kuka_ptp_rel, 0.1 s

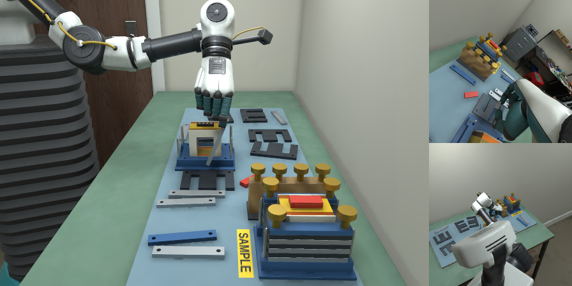R joints 36 34 62 -8 -103 85, 440 -605 133, -3 5 -100, -33 -94 -4, 6, tips 18 32 107, 18 59 108, 6 45 63, -10 43 55, -22 42 50. Torso joints 385. Base. Camera 216 -1242 398, 28 87 -41, 95 -32 -1

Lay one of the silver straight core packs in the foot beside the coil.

GRIP(0.0)
